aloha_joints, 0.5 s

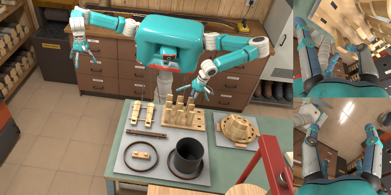R joints 97 85 -73 91 -71 105 -60, 441 -422 291, -1 -1 -100, -1 -100 1, 126, tips 0 -73 123, 72 0 123, 0 72 123, -72 0 123. L joints 106 74 -100 121 -69 60 67, 397 215 149, 3 -22 -97, 99 12 1, 23, tips 0 18 123, 93 0 111, 0 -19 123, -96 0 109. Torso joints 462. Base. Camera 1431 164 1060, -71 -15 -69, -25 97 5
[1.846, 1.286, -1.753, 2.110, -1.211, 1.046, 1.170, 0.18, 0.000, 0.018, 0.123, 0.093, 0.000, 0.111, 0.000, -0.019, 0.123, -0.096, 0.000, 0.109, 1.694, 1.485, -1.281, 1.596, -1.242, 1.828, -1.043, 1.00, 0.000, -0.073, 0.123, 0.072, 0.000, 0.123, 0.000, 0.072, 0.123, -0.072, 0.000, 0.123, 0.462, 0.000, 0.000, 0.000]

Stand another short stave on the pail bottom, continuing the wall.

[1.826, 1.283, -1.760, 2.114, -1.230, 1.023, 1.171, 0.08, 0.000, 0.011, 0.123, 0.096, 0.000, 0.109, 0.000, -0.012, 0.123, -0.097, 0.000, 0.109, 1.694, 1.485, -1.281, 1.595, -1.242, 1.828, -1.043, 1.00, 0.000, -0.073, 0.123, 0.072, 0.000, 0.123, 0.000, 0.072, 0.123, -0.072, 0.000, 0.123, 0.462, 0.000, 0.000, 0.000]
